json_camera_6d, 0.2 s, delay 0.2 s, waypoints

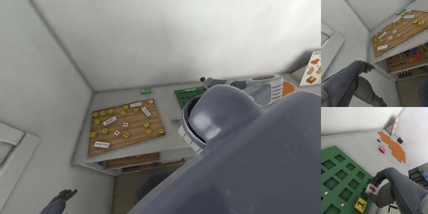R 402 -47 851, -1 62 79, 96 -22 18, 21, tips 15 29 124, 24 65 125, 6 65 125, -10 43 56, -22 42 51. L -326 386 399, 0 61 79, 46 70 -55, 96, tips 15 12 123, 21 -106 124, 4 -106 125, -13 -107 122, -28 -104 102. Base. Head -47 52. Camera 706, 0 -61 -79
{"right": {"position": [0.402, -0.047, 0.851], "rotation": [-0.289, -0.756, 0.588, 0.957, -0.224, 0.182], "gripper": 0.021, "thumb": [0.015, 0.029, 0.124], "index": [0.024, 0.065, 0.125], "middle": [0.006, 0.065, 0.125], "ring": [-0.010, 0.043, 0.056], "little": [-0.022, 0.042, 0.051]}, "left": {"position": [-0.326, 0.386, 0.399], "rotation": [0.887, -0.365, 0.284, 0.462, 0.699, -0.545], "gripper": 0.096, "thumb": [0.015, 0.012, 0.123], "index": [0.021, -0.106, 0.124], "middle": [0.004, -0.106, 0.125], "ring": [-0.013, -0.107, 0.122], "little": [-0.028, -0.104, 0.102]}, "base": [0.000, 0.000, 0.000], "head": [-0.815, 0.908]}

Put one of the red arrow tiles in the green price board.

{"right": {"position": [0.440, -0.043, 0.871], "rotation": [-0.208, -0.773, 0.599, 0.978, -0.164, 0.127], "gripper": 0.005, "thumb": [0.016, 0.045, 0.119], "index": [0.023, 0.057, 0.123], "middle": [0.006, 0.057, 0.122], "ring": [-0.010, 0.044, 0.056], "little": [-0.021, 0.041, 0.052]}, "left": {"position": [-0.327, 0.387, 0.400], "rotation": [0.887, -0.365, 0.284, 0.462, 0.699, -0.545], "gripper": 0.096, "thumb": [0.015, 0.012, 0.123], "index": [0.021, -0.106, 0.124], "middle": [0.004, -0.106, 0.125], "ring": [-0.013, -0.107, 0.122], "little": [-0.028, -0.104, 0.102]}, "base": [0.000, 0.000, 0.000], "head": [-0.814, 0.907]}
